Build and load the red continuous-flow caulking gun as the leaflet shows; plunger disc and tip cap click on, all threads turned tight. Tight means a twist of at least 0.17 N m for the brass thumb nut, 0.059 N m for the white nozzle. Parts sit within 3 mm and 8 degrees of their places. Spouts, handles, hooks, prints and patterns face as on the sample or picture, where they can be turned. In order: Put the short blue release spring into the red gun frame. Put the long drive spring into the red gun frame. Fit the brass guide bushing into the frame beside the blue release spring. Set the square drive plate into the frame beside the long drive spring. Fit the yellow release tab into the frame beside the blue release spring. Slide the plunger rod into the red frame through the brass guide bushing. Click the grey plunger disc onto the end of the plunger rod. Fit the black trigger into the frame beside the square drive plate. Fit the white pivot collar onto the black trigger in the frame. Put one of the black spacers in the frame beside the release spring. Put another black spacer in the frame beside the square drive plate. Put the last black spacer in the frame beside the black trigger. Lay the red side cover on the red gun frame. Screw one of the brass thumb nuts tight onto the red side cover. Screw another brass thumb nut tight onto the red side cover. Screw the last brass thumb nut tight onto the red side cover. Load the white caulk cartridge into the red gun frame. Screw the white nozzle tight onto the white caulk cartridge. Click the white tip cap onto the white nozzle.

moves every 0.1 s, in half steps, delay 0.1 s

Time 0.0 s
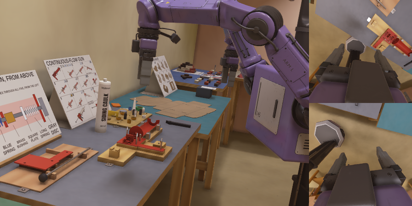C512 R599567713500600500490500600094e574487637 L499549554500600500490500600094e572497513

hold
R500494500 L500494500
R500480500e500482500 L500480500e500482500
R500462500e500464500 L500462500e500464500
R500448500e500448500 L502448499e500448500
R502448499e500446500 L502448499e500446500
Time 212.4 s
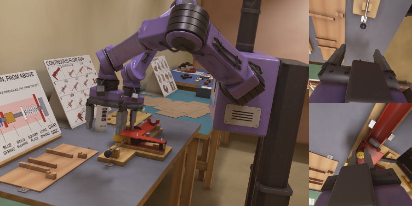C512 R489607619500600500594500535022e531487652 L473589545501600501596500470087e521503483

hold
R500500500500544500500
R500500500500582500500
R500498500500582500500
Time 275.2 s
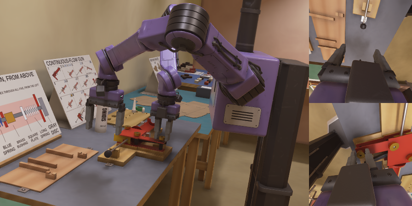C512 R522606594500600500404500528029e523498659 L473589545501600501596500470087e521503483

R500500500500366500500
R500500500498366501500e483552535
R500500500498366501500
R501500502500366500500e486552527
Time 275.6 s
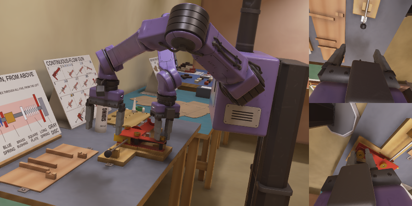C512 R522606594500600500413500450029e520507665 L473589545501600501596500470087e521503483

R501500502500366500500
R500500500500364500500e489554522
R500500500500364500500
R500500500500364500500e493548519
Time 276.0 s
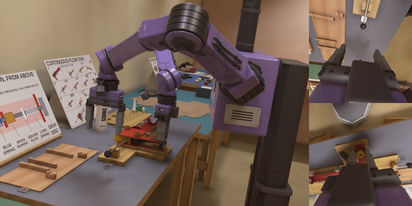C512 R522606594500600500475500403029e518516670 L473589545501600501596500470087e521503483

R500500500498366501500
R500502500498366501500e496548514
R500500500498366501500
R502500499500364500500e497546515
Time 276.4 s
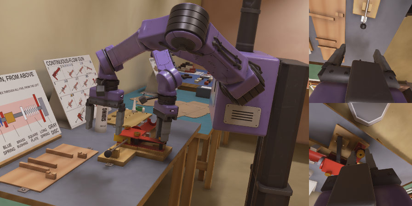C512 R522606594500600500552500415029e517524673 L473589545501600501596500470087e521503483

R500500500500364500500
R502500499500364500500e499546511
R500500500500366500500
R501500502500366500500e501544507
